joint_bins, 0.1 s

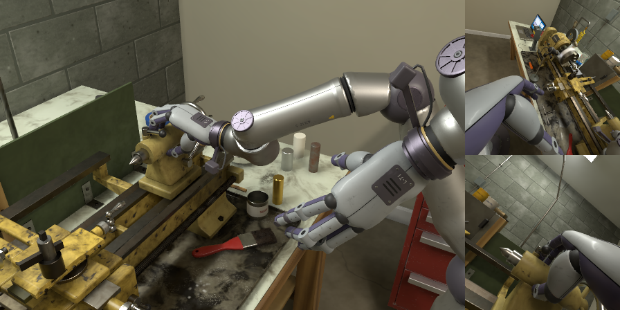R joints -11 27 91 39 -34 -54, 709 -261 1112, 75 -12 -65, 64 -10 76, 44, tips 12 17 136, 25 78 138, 6 78 138, -14 78 134. L joints -67 7 87 129 -91 -24, 309 -10 1249, 62 -51 -60, -33 -86 39, 106, tips 17 12 136, 28 -115 137, 6 -116 138, -18 -116 134. Camera 231 487 1623, 32 -78 -53, -93 -37 -1

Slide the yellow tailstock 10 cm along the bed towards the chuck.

129 127 129 127 128 129 107 127 124 128 128 131 128 128 130 128 128 129 128 128 128 128 128 128 128 255 128 128 128 128 128 128 128 128 128 128 128 128
